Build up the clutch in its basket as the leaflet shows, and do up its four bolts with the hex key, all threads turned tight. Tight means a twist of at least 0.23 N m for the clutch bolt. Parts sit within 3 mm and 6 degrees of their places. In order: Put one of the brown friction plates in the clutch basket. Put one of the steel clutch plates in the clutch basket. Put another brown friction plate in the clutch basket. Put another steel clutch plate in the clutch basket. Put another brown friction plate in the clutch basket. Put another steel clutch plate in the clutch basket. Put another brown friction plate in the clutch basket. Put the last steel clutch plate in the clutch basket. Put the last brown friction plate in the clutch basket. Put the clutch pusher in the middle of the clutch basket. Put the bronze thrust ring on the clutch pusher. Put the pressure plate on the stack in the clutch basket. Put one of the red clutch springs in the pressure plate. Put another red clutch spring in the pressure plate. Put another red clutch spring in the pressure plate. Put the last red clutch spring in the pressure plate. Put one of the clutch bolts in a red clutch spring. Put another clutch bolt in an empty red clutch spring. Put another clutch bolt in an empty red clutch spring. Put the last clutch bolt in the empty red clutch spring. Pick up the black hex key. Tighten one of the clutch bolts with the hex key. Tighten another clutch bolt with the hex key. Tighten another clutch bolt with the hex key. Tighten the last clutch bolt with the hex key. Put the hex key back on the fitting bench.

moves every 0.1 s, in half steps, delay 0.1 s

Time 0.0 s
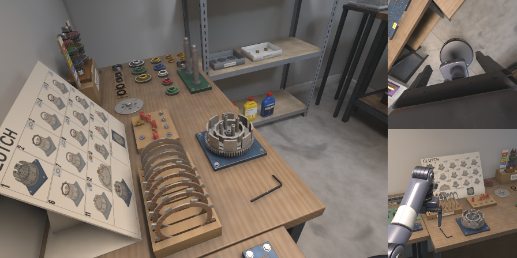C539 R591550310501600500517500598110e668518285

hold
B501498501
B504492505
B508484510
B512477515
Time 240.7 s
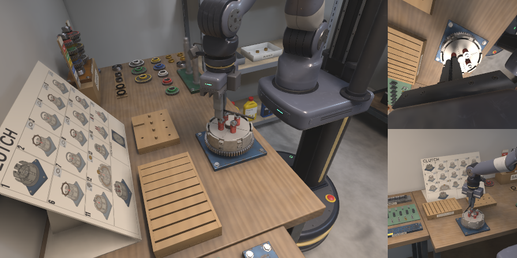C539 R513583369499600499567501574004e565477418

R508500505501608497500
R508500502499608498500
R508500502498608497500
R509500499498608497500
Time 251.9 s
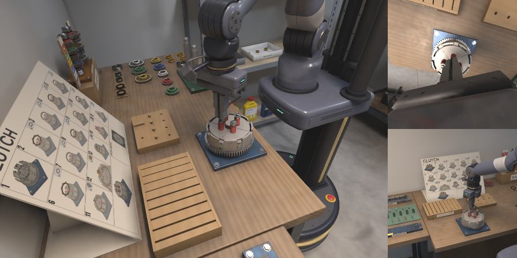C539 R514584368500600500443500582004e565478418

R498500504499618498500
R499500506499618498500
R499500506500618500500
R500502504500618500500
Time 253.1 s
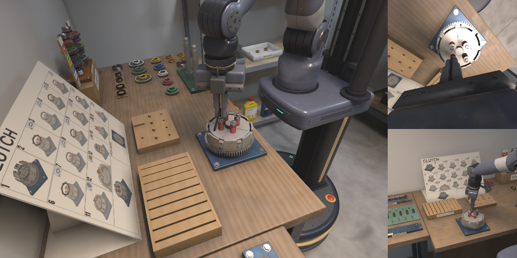C539 R514584370500600500590500456004e565477419

R501502502500524500500
R501502502500504500500
hold
R501498502500492500500
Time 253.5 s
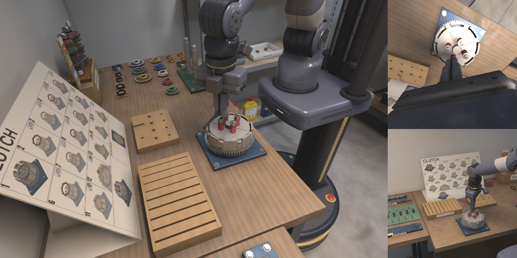C539 R514584370500600500584500446004e565477419

R500482500500458500500
R498466501500422500500
R503474501500398500500
R507490500500386500500
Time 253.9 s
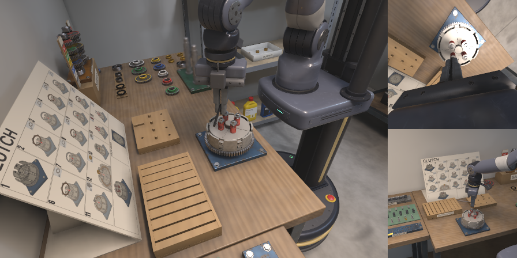C539 R514579370500600500600500494004e567476420

R506500498500380500500
R503502501500380500500
R501502502500380500500
R499502503500380500500
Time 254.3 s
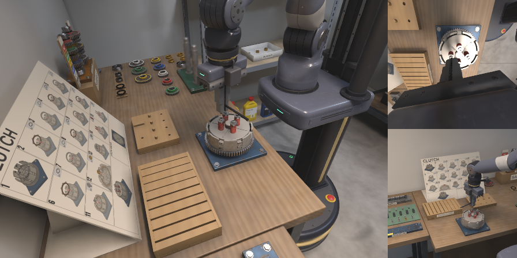C539 R515580370500600500567500574004e567476420

R499500503500380500500
R501500502500380500500
R501500502498380501500
R501502502498380501500
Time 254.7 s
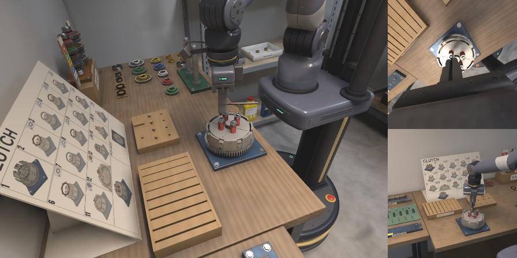C539 R515580370500600500484500599004e567476420

R499502503501380502500
R499502503501380502500
R501500502500380500500
R501500502500378500500
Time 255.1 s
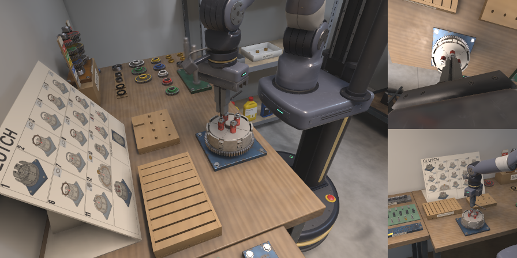C539 R515581370500600500413500549004e567476420

R501500502501378502500
R501502502501380502500
R501502502500380500500
R499500503500380500500
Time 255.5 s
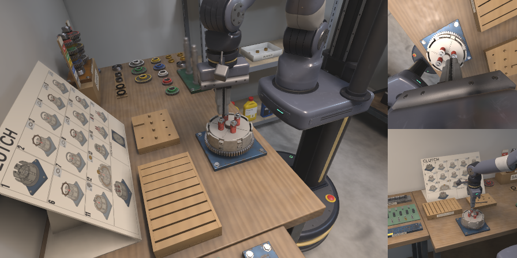C539 R515581370500600500407500462004e567477420

R499500503500380500500
R501502502499380503500
R500504500499380503500
R501504502500388500500
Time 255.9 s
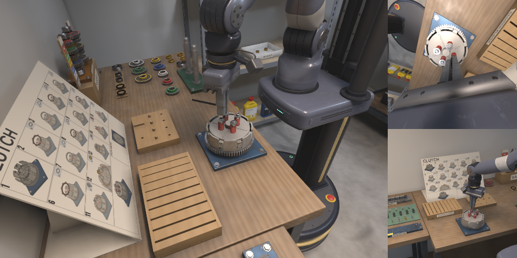C539 R515582370500600500472500404004e567477419

R499510503500430500500
R499512503500474500500
hold
hold
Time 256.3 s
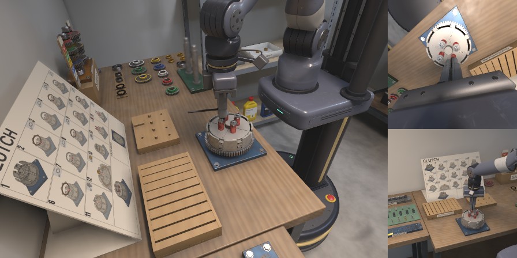C539 R515584370500600500503500400004e565477419

R501500502
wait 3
R502500499500548500500
R502502499500598500500
R502502499500616500500
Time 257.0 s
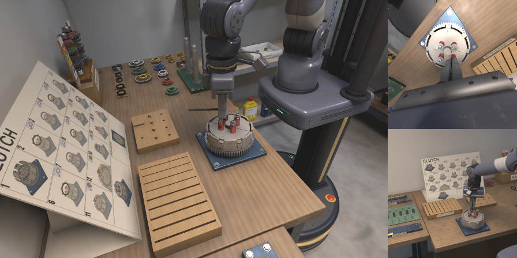C539 R515584369500600500468500405004e566477418

R500502500497618499500
R499502498497618499500
R499502498500618500500
R499502498502618499500
